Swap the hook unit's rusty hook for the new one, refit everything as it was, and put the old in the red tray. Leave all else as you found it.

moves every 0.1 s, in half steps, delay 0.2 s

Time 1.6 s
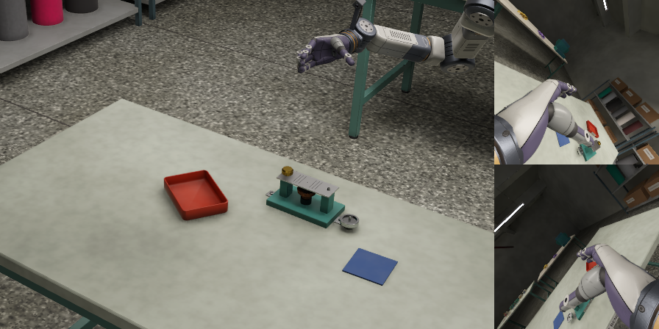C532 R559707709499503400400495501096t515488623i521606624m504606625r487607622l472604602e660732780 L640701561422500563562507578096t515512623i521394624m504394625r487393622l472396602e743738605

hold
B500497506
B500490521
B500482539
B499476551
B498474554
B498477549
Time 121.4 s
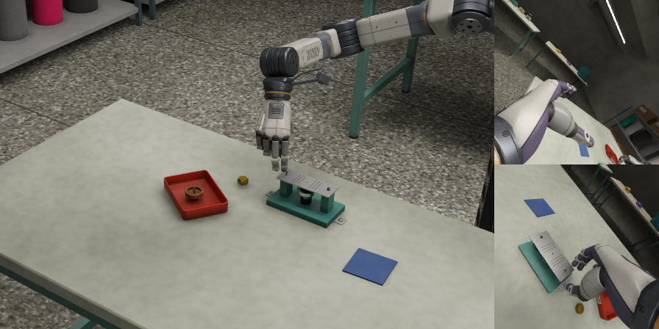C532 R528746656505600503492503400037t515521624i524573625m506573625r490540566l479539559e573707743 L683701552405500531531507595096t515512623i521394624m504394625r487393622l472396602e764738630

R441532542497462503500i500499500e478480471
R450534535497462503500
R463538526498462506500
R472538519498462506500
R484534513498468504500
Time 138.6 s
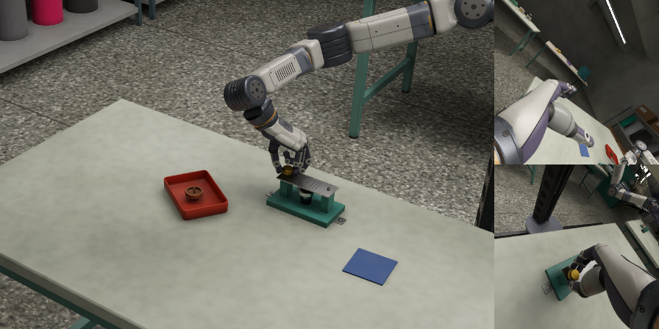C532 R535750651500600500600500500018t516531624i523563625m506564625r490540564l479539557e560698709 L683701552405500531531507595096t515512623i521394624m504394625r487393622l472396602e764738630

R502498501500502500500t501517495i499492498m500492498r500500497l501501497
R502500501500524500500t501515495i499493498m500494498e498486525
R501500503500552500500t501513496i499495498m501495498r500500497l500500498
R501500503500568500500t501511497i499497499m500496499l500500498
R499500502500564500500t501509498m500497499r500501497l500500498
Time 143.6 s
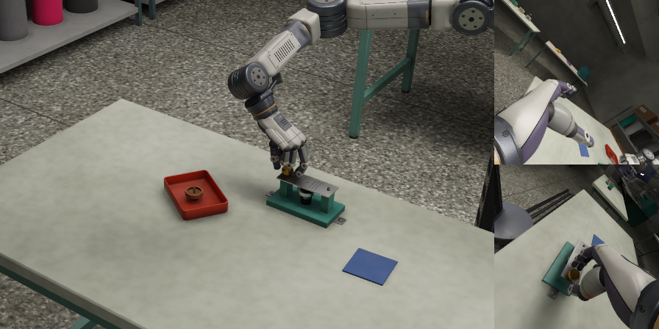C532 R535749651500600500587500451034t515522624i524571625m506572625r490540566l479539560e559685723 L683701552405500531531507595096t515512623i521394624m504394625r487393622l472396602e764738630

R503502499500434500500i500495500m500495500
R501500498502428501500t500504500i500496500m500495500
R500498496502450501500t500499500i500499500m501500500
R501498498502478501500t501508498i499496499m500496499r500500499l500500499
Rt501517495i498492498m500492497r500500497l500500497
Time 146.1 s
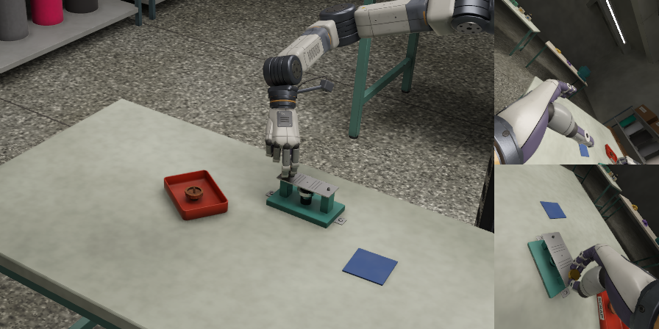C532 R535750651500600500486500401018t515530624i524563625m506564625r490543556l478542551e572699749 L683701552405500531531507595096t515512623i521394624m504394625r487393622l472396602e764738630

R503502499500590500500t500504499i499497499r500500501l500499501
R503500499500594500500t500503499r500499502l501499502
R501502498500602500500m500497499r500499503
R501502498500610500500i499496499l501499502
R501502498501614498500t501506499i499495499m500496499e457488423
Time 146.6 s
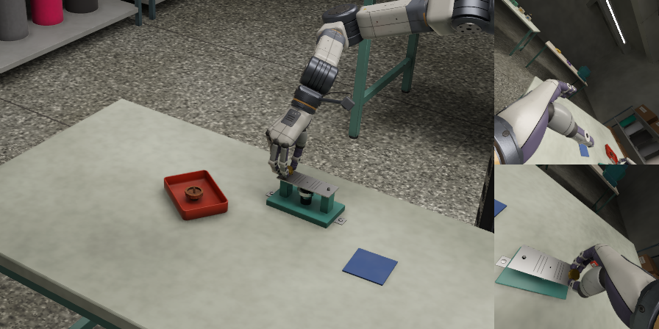C532 R535750651500600500418500442019t515530624i524564625m506564625r490542558l479541552e573703747 L683701552405500531531507595096t515512623i521394624m504394625r487393622l472396602e764738630

R503502499503612499500t502509498m500495498r500500499l500500499
R500500500502596501500t501504499i500497499m500497499r500500499l500501499e454464415
R499500502502574501500t500499500i500501500m500499500
Rt500497500i500503500m500502500r500500501
R502500501503494499500t500496500i500505500m500505500l500500501
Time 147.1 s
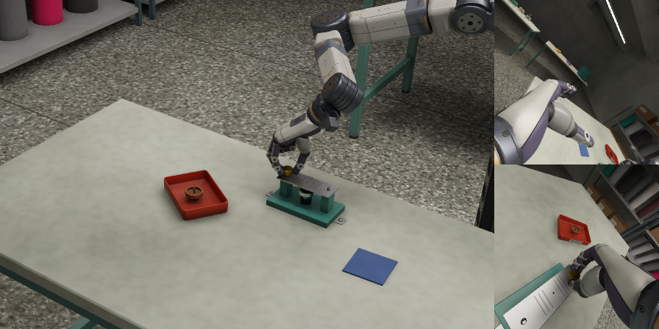C532 R535750651499600499403500525019t514529624i524563625m506564625r490542558l478541552e564699729 L683701552405500531531507595096t515512623i521394624m504394625r487393622l472396602e764738630

R502502501503450499500t501493500i500507500m500507500r500500502l500499502e513500540
R502500501501418498500t501495500r500498503l500498504e532518572
R500500504501398498500m500503500r500498504l500500503
R498498504500388500500t500499500l500500503
R497498503499388502500r500500502
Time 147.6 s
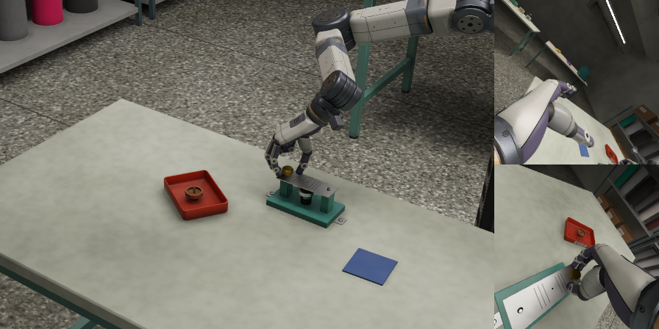C532 R536750651501600500402501481034t515523624i524571625m506572625r490540561l478540556e568701739 L683701552405500531531507595096t515512623i521394624m504394625r487393622l472396602e764738630

R497500501497394501500r500500502l500500502
R499500502497402501500r500500502
R499500502498408499500r500500502
R498498499498410499500r500500502l501499502
R496498498498412499500
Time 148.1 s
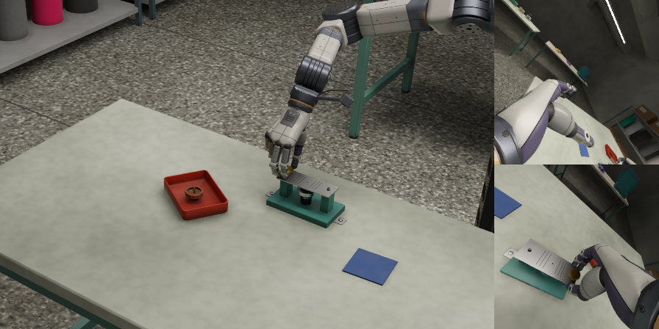C532 R536750652500600501462501408034t515522624i524571625m506572625r490540565l478540558e574699751 L683701552405500531531507595096t515512623i521394624m504394625r487393622l472396602e764738630

R496500498497410501500l501499501e480502465
R499500497498406499500
R501500498500400500500
R501500498500396500500
R501500498498406499500
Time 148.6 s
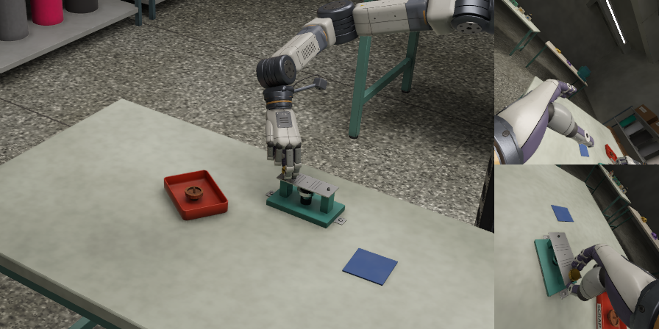C532 R535750651500600501542501409034t515522624i524571625m506572625r490540566l479539560e567696741 L683701552405500531531507595096t515512623i521394624m504394625r487393622l472396602e764738630

R499498497498432499500
R500498500500454500500
R499500502500462500500
R498500504500464500500
R499500502500466500500e499528471
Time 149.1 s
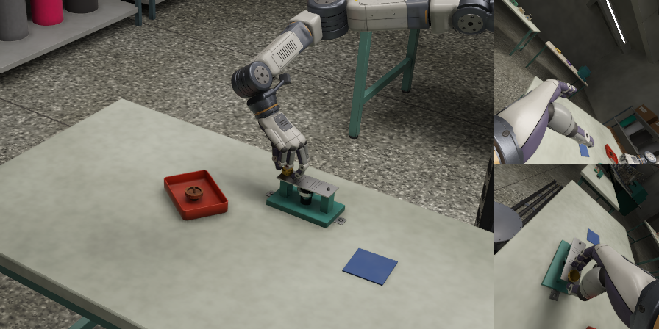C532 R535750651500600500580500440034t515522624i524571625m506572625r490540566l479539560e560685726 L683701552405500531531507595096t515512623i521394624m504394625r487393622l472396602e764738630

R500502500500462500500t500504500i500495500m500495500
R501502498500450500500e508562451
R501500498502434501500t500504500i500495500m500495500
R502500496502428501500t500504500i500495500m500495500
R502498496502448501500
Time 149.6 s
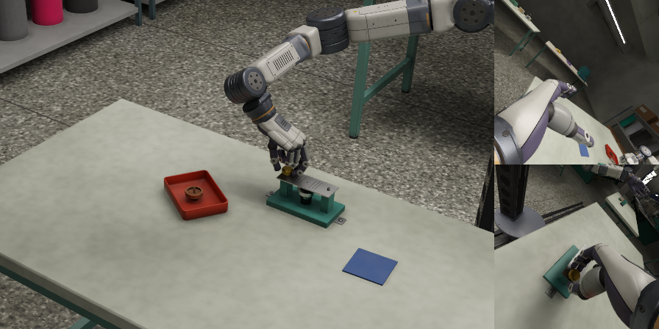C532 R535750651500600500599500484025t515526624i524566625m506567625r490540566l479539560e560695715 L683701552405500531531507595096t515512623i521394624m504394625r487393622l472396602e764738630

Rt500501500i500499500m501500500
R499500502500496500500t500509497i499495498m500496498r500501499l500500499
R499500502t501519494i498490497m500492496r500500497l500500497
Rt502523492i498488496m499489495
R500500500500514500500t503520493m500491496r500500497
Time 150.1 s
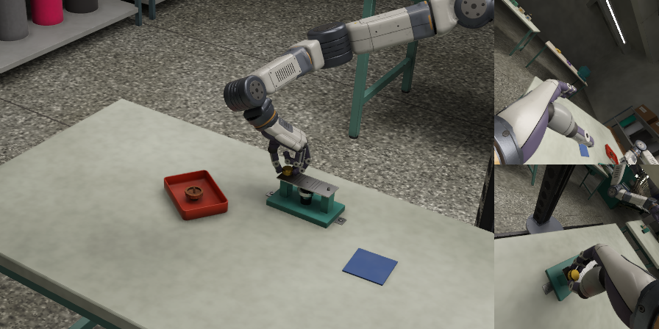C532 R535750651500600500600500500019t515530624i523563625m506563624r490540565l479539559e561698708 L683701552405500531531507595096t515512623i521394624m504394625r487393622l472396602e764738630

R500500500500540500500t503518494i499490497m500492497r500500497l501501498e496478540
R501500503499562502500t502512497i499493498m500495499r500500497l501501498
R501500503500568500500r500500497l501501498
R499500502500558500500r500500497l500500498
R500500500500546500500l500500498
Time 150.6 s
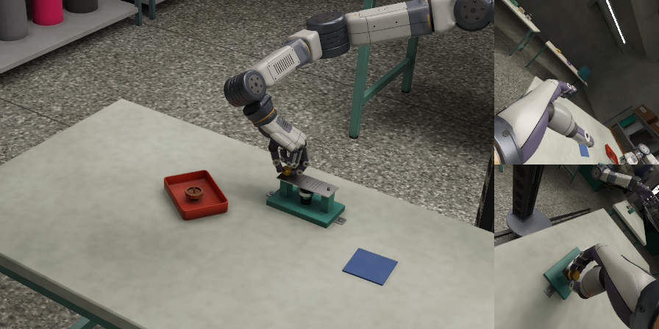C532 R535750651500600500593500465018t514530624i523563625m506563625r491540561l479540555e559691719 L683701552405500531531507595096t515512623i521394624m504394625r487393622l472396602e764738630

R500500500500538500500t503511497i499494498r500501497l500500498e503466538
R501500498500538500500t503510497m500495498l500501498e508498536
R500502500498538499500t503509498i500495499m500496499
R502500501498542499500t502508498i500496499m500498499r499501499l500501499e523554542
R502502501500568500500t501507498i500497499l500501499
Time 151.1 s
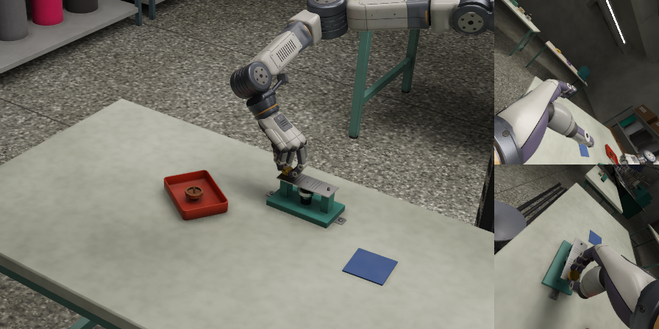C532 R535750651500600500575500433018t515529624i523563625m506562625r491541557l479541552e560687729 L683701552405500531531507595096t515512623i521394624m504394625r487393622l472396602e764738630

R501502503502598501500t502508498i499496499r499501499
R501500503500610500500t502510498r500502499
R501500503500608500500t503513496i499494498m500495498
R502500501500600500500t503514496i499492497m500493497
R503500499499594502500t502512497e524504536
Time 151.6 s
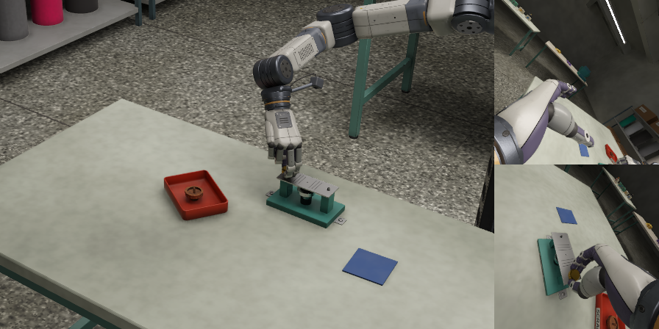C532 R535750651501600501506501400018t515530624i524564625m506564625r490543556l478542551e571700746 L683701552405500531531507595096t515512623i521394624m504394625r487393622l472396602e764738630

R504500500499592502500
R504500500500592500500t502513497i498491498m499493498
R503500499500592500500
R503500497500600500500
R503502497502610501500t502511497m500494498e472508444
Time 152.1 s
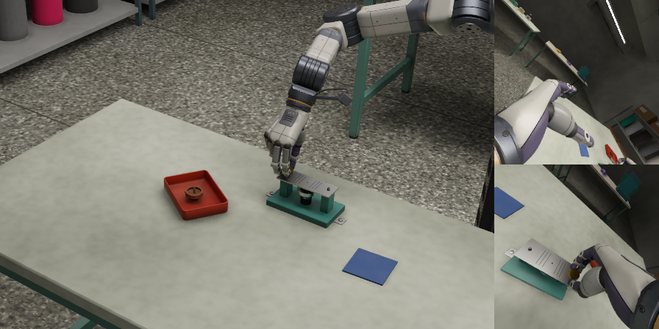C532 R535750651501600500431500427018t515531624i524564625m506563625r490543556l478542551e575703749 L683701552405500531531507595096t515512623i521394624m504394625r487393622l472396602e764738630

R502502496502616501500t502508497i499493498m500495498
R502502496502614501500t502506498i499494498m500496498e451484410
R501500498502600501500t501503499i500497499m500498499e457478412
R500500500502576501500t500501500i500501500m500500501
R500500500503536499500t500499500i500503500m500502500
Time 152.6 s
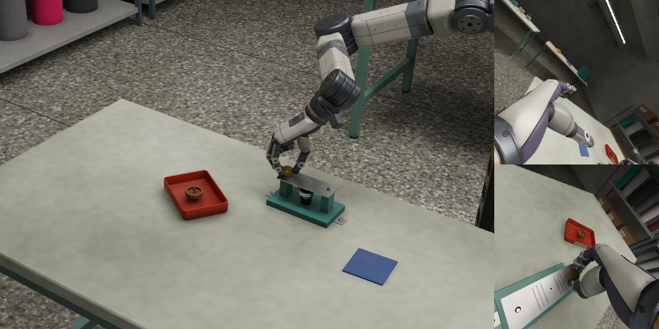C532 R535750651500600499402500521019t515529624i524564625m506563625r490543556l478542551e566703732 L683701552405500531531507595096t515512623i521394624m504394625r487393622l472396602e764738630

R502500501503492499500t501497500i500505500m500504500e495486502
R502500501503450499500t501494500i500507500m500507499r500499502l500499501e511496541
R502502501501414498500t501493500m500507500r500497503l500500503e530512572
R501502503500394500500t500496500i500503500m500504500r500499505l500499503
R498498504499386502500r500499503l501498506
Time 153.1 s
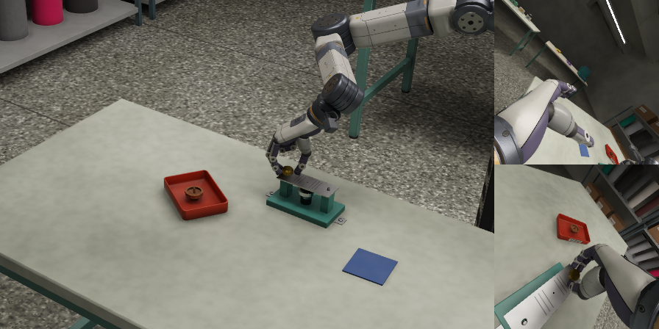C532 R536750651501600500400501498031t515524624i524571625m506570625r490542557l478541552e567703735 L683701552405500531531507595096t515512623i521394624m504394625r487393622l472396602e764738630

R498498504499388502500r500501505
R497500501498394499500r500499505l500500503
R498500499498402499500r500499505l500500502
R498500499498408499500
R498500499497410501500
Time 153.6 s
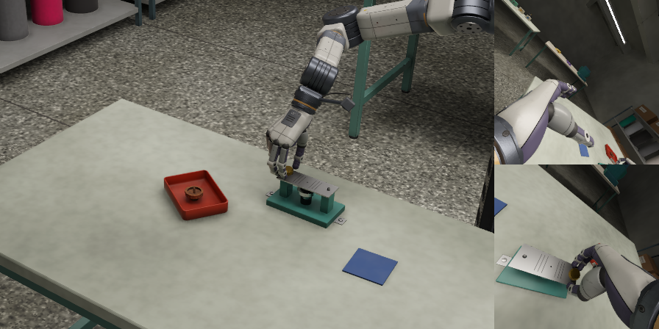C532 R536750652501600501443501418034t515522624i524571625m506571625r490540565l478540558e574701750 L683701552405500531531507595096t515512623i521394624m504394625r487393622l472396602e764738630

R498500499497408501500l500499501
R498500499498406499500e477498462
R499500497498402499500
R501500498500398500500
R501500498500394500500
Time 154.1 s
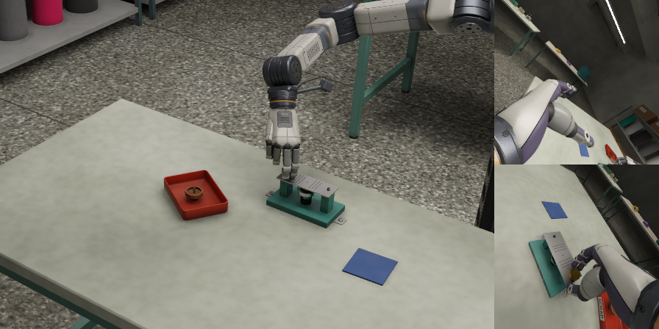C532 R535750651500600500521500402034t515522624i524571625m506571625r490540566l478539559e569698744 L683701552405500531531507595096t515512623i521394624m504394625r487393622l472396602e764738630

R499498497500410500500
R498496499498436499500
R499498502500454500500
R499500502500458500500
R499500502500458500500e495518461
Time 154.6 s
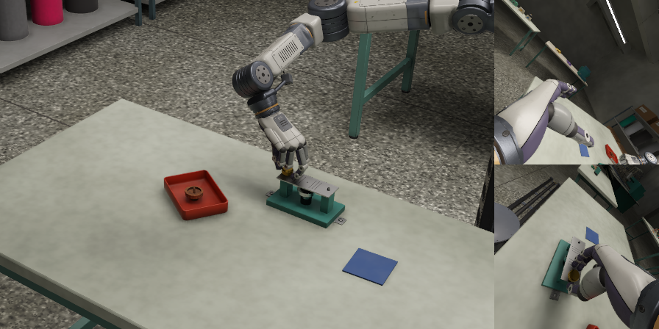C532 R535750651500600500578500438034t515522624i524571625m506571625r490540566l478539559e560687727 L683701552405500531531507595096t515512623i521394624m504394625r487393622l472396602e764738630

R500502500500456500500t500504500i500495500m500496500e503552458
R501504498500444500500
R501502498500430500500m500496500
R502498496502430501500t500503500i500495500m500496500
R502498496502456501500m500496500
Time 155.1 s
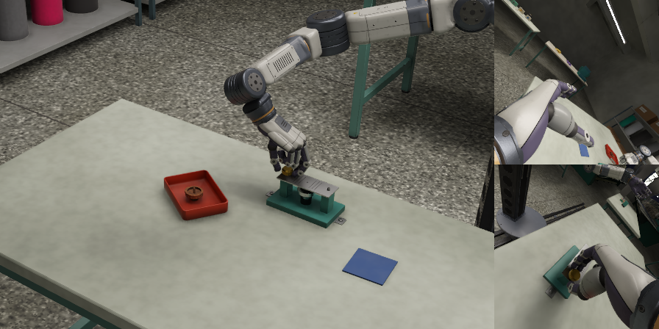C532 R535750651501600499598499480026t515526624i524567625m506568625r490540566l478539559e560696714 L683701552405500531531507595096t515512623i521394624m504394625r487393622l472396602e764738630

R501500498502482501500t500503500
Rt500501500i500499499m500501500
R499500502500500500500t500508498i499495498m500497499r500500499l501500499
Rt501512497i499493498m500495498r500500497l501501497
R500500500500518500500t501511497m500495498
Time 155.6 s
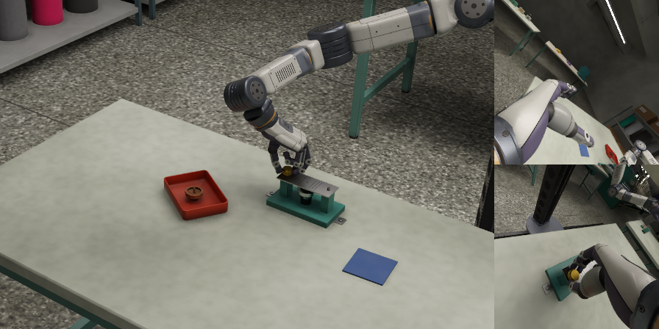C532 R535750651500600500600500500020t515529624i524564625m506564625r490540566l479539559e561698708 L683701552405500531531507595096t515512623i521394624m504394625r487393622l472396602e764738630

R499500502500546500500t501512497i499492498m500495498r500500497e496476546
R501500503500566500500t501513496i499491498m500495498r500500497l501500498
R499500502500568500500t502516495i498490497m500494498r500500497l500500498
R499500502500556500500t503517494m500493497r500500497l500500498
R500500500500546500500t504518494i498489497m500491497r500500497l500500498e500454546
